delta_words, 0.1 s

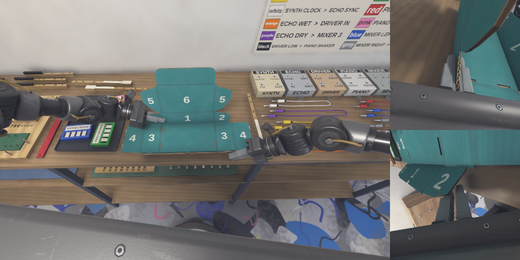R 139 573 287, -77 63 6, 64 77 9, 6. L -136 566 454, 94 34 1, 2 -4 -100, 3. Base. Head 7 55. Camera 601, 0 82 58, 100 0 0

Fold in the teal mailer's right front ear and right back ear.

R left 8 up 17 away 35 tipaway 4 open 2 L down 3 tipaway 0 close 2 B500500500
